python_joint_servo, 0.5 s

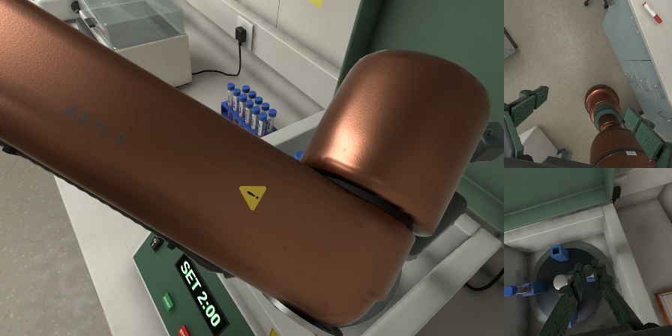R joints 120 20 116 115 100 59 -72, 504 -682 271, 38 -37 -85, -70 -71 0, 19. L joints 135 83 -111 84 -58 104 -156, 485 349 434, 0 0 -100, 0 -100 0, 138. Torso joints 434. Camera 264 -524 608, 66 7 -75, 18 -98 6
right.servo_j([2.093, 0.340, 2.021, 2.002, 1.746, 1.027, -1.250])
right.gripper.move(0.019)
left.servo_j([2.365, 1.447, -1.941, 1.468, -1.011, 1.814, -2.730])
left.gripper.move(0.138)
torso.move(0.434)

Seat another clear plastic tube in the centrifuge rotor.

right.servo_j([2.075, 0.340, 2.059, 2.014, 1.791, 1.005, -1.280])
right.gripper.move(0.011)
left.servo_j([2.364, 1.447, -1.941, 1.469, -1.011, 1.813, -2.730])
